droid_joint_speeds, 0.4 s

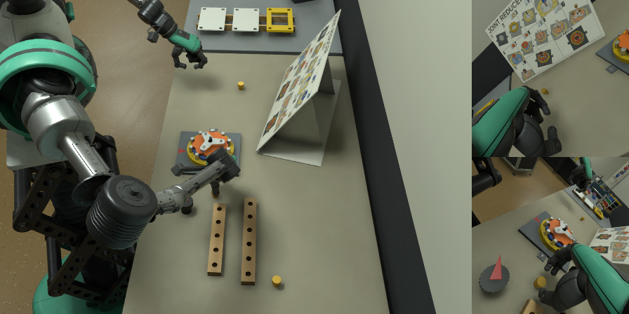R joints 63 73 -94 113 104 -37 -57, 349 -195 51, 0 3 -100, 21 98 3, 30, tips 15 24 124, 23 69 125, 6 69 125, -10 40 66, -21 39 59. L joints 86 83 -113 127 43 -37 45, 396 258 100, 1 0 -100, -94 34 -1, 11, tips 17 -28 106, 17 -66 108, 6 -44 74, -10 -40 66, -21 -39 59. Torso joints 362. Base. Camera 141 -1041 1051, 21 67 -72, 95 -30 0

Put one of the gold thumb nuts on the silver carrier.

[-0.03, -0.03, -0.01, -0.03, 0.00, 0.03, -0.02, 0.67, -0.002, -0.003, 0.001, 0.000, 0.002, 0.001, 0.000, 0.003, 0.001, 0.000, 0.000, 0.002, -0.001, -0.003, -0.001, 0.00, 0.00, 0.00, 0.00, 0.00, 0.00, 0.00, 0.88, 0.000, 0.000, 0.000, 0.000, 0.000, 0.000, 0.000, 0.000, 0.000, 0.000, 0.000, 0.000, 0.000, 0.000, 0.000, 0.000, 0.000, 0.000, 0.000]
